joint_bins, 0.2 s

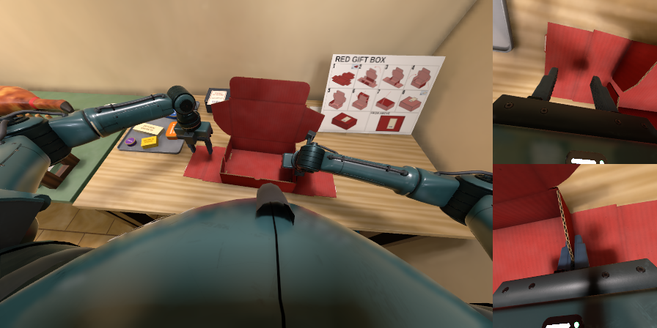R joints 57 37 -88 107 28 -73 79, 486 -124 18, 52 0 -85, 0 -100 0, 2. L joints 66 46 -79 93 75 -82 44, 481 225 60, 0 -5 -100, -3 -100 5, 56. Torso joints 396. Base. Head 7 55. Camera 100 8 534, 58 7 -81, 12 -99 0

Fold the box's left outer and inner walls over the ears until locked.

128 128 128 128 128 128 128 0 121 139 131 120 134 138 108 130 128 128 128 128 128 128
